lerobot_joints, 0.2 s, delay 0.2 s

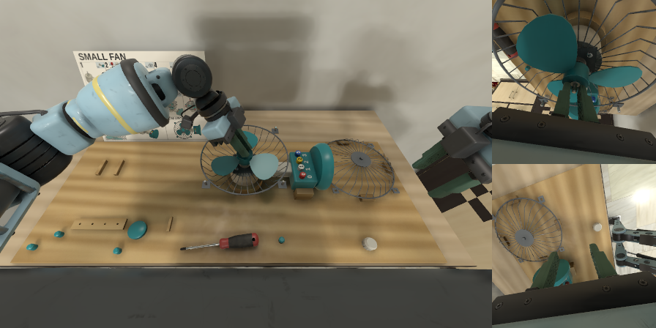R joints 115 78 -68 130 -80 103 -33, 374 -349 228, 1 1 -100, -100 7 -1, 52. L joints 107 25 -75 94 99 -77 -42, 499 2 160, -15 -49 -86, 95 -30 0, 13. Torso joints 364. Base. Head 0 55. Camera 201 0 515, 58 0 -82, 0 -100 0
{"right_j1.pos": 114.7, "right_j2.pos": 77.6, "right_j3.pos": -67.6, "right_j4.pos": 129.7, "right_j5.pos": -79.7, "right_j6.pos": 103.2, "right_j7.pos": -33.1, "right_grip.pos": 48, "left_j1.pos": 107.0, "left_j2.pos": 25.3, "left_j3.pos": -74.8, "left_j4.pos": 93.6, "left_j5.pos": 98.8, "left_j6.pos": -77.0, "left_j7.pos": -42.2, "left_grip.pos": 12, "t1.pos": 364.2, "forward.pos": 0.0, "left.pos": 0.0, "turn_left.pos": 0.0, "pan.pos": 0.1, "tilt.pos": 54.7}

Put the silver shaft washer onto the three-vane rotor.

{"right_j1.pos": 114.7, "right_j2.pos": 77.6, "right_j3.pos": -67.5, "right_j4.pos": 129.7, "right_j5.pos": -79.7, "right_j6.pos": 103.2, "right_j7.pos": -33.0, "right_grip.pos": 48, "left_j1.pos": 107.0, "left_j2.pos": 25.3, "left_j3.pos": -74.8, "left_j4.pos": 93.5, "left_j5.pos": 98.8, "left_j6.pos": -77.0, "left_j7.pos": -42.2, "left_grip.pos": 27, "t1.pos": 364.2, "forward.pos": 0.0, "left.pos": 0.0, "turn_left.pos": 0.0, "pan.pos": 0.1, "tilt.pos": 54.7}
